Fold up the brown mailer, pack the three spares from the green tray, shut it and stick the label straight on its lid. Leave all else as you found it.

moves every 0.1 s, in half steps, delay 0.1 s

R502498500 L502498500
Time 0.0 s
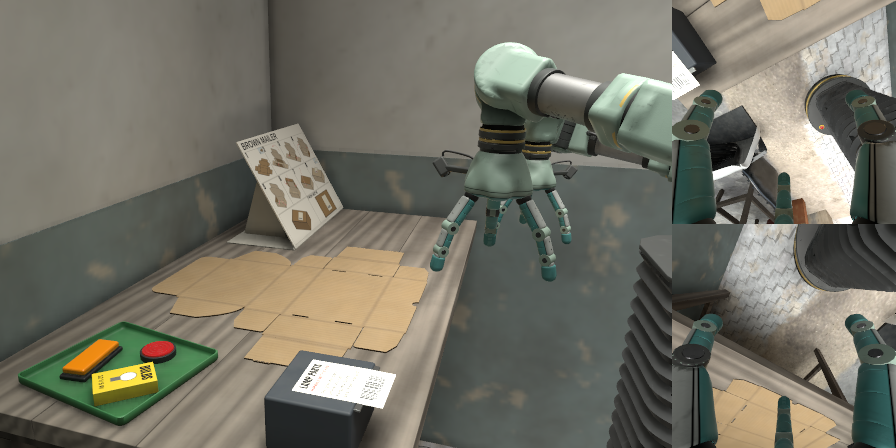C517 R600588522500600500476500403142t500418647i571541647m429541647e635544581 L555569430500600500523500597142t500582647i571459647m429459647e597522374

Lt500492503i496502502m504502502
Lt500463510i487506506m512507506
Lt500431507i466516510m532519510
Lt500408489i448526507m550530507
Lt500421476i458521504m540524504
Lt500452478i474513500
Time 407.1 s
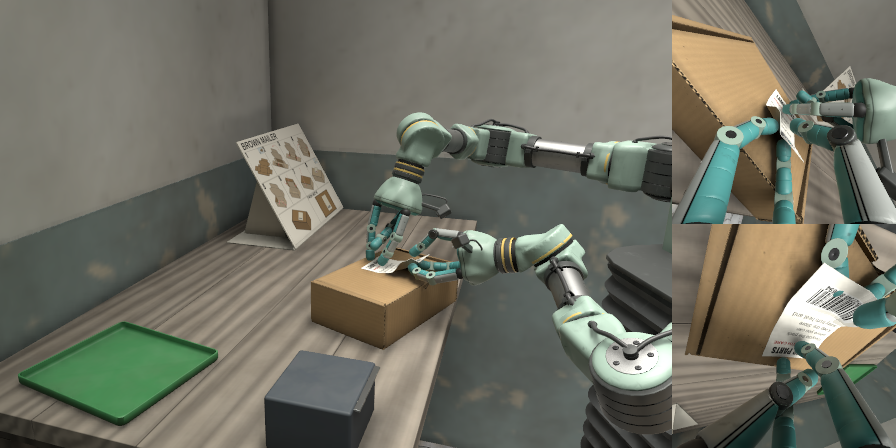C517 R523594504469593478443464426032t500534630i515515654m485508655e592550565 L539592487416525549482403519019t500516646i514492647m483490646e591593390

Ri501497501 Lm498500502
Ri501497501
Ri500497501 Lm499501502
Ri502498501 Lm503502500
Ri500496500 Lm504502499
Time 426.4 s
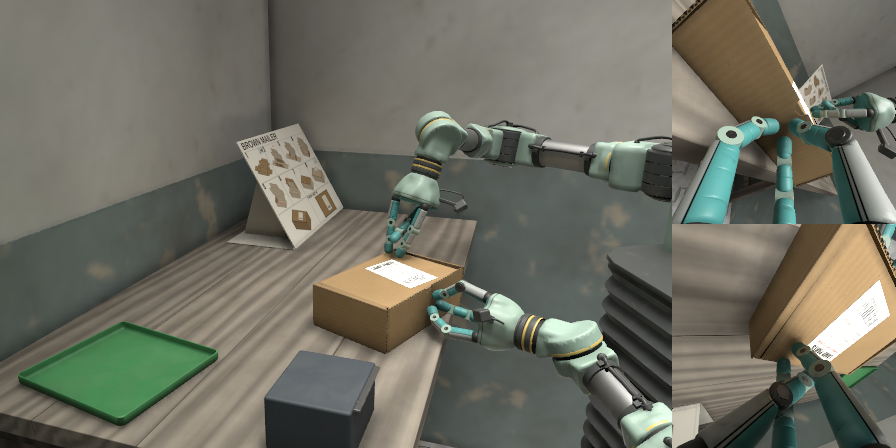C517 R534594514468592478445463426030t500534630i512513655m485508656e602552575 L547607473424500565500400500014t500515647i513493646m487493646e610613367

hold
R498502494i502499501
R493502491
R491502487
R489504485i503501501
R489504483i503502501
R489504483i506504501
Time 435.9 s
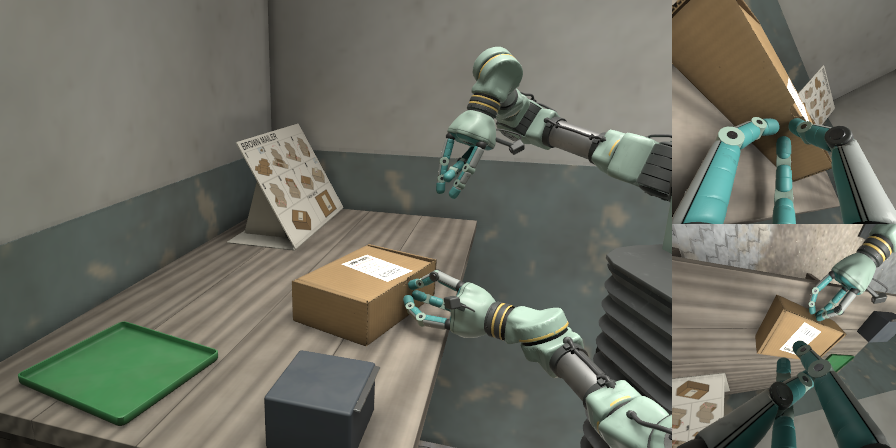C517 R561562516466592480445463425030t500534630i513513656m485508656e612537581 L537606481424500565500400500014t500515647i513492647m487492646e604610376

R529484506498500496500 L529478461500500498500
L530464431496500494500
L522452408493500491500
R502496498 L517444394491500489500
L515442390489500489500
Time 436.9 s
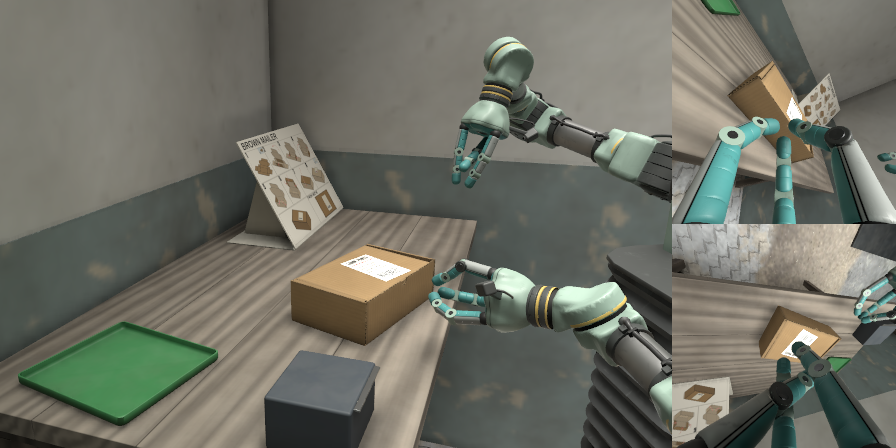C517 R566559517468592478445463425030t500534630i513512655m485508656e617537584 L543591452424514564489401509014t500515647i513493647m487492646e605589347

hold
hold
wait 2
L504496496
R504496496
hold
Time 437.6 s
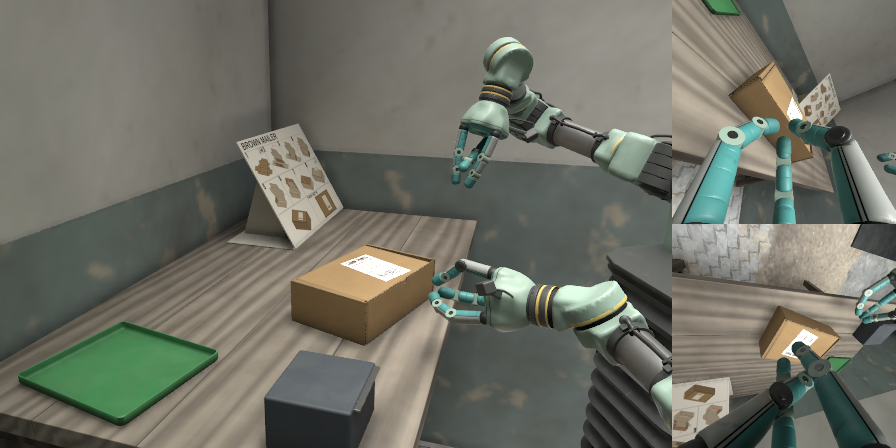C517 R566559517468592478445463425030t500534630i513512655m485508656e617537584 L543591452424514564489401509014t500515647i513493647m487492646e605588346

hold
hold
hold
hold
hold
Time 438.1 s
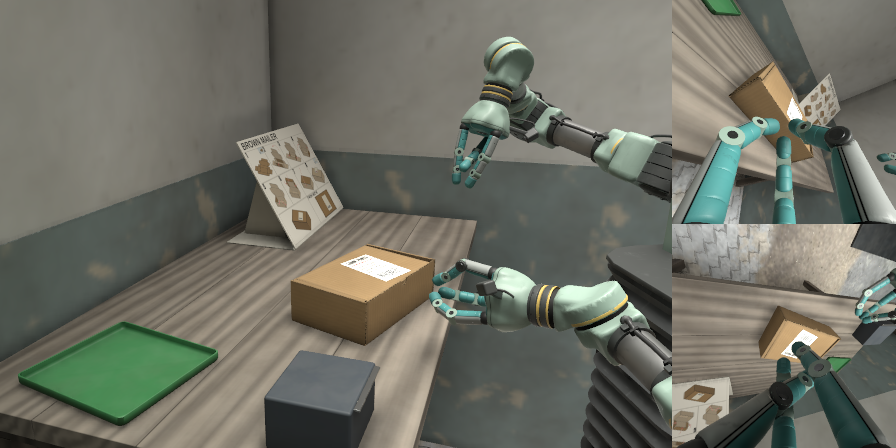C517 R566559517468592478445463425030t500534630i513512655m485508656e617537583 L543591452424514564489401509014t500515647i513493647m487492646e606588346

hold
hold
hold
hold
hold
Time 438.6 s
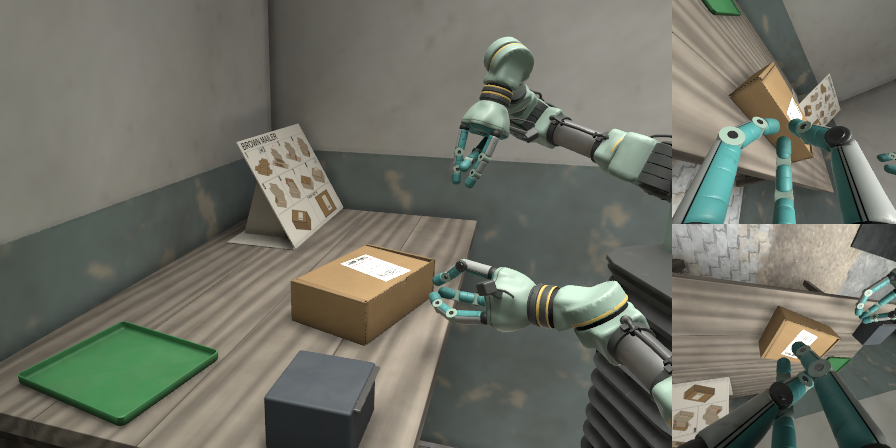C517 R566559517468592478445463425030t500534630i513512655m485508656e617537583 L543591452424514564489401509014t500515647i513493647m487492646e606588346

done
